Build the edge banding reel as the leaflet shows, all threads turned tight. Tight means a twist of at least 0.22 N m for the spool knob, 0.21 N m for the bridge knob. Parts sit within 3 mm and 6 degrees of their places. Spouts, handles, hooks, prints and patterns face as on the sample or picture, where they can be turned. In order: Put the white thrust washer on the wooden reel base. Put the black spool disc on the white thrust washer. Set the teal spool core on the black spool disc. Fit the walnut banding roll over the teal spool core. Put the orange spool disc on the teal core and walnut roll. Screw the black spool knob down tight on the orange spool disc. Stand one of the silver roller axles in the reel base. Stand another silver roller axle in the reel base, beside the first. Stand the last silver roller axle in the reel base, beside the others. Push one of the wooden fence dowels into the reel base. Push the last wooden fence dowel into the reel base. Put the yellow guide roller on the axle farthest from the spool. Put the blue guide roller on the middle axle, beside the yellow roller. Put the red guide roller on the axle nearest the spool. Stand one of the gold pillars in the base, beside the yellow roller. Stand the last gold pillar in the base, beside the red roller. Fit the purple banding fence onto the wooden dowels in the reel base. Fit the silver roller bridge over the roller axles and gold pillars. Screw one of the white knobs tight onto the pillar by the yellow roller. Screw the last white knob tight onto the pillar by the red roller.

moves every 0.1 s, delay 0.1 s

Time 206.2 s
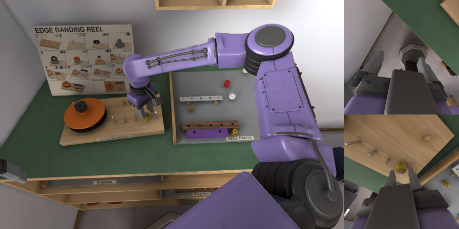C552 R475628353500600500562500578037e555552338 L391612279500600500586500551094e443507235 E469552

R555488491500497500500e556501489
R564495489500497500500e565508484
R569499488499497500500e569515479
R571501488499497499500e569521474
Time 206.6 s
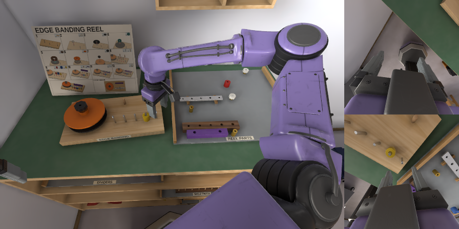C552 R490622350499600501559500580055e571552334 L391612279500600500586500551094e443507235 E469552

R571502490499497499500e568529469
R571503490500497499500e565537463
R571503491500496499500
R572503492500496499500
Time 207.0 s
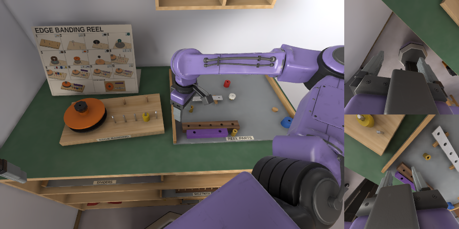C552 R513623347499600500557500582055e594560324 L391612279500600500586500551094e443507235 E469552

R572503494499496499500
R572503495499497499500
R572503496499497499500
R572503497500497499500
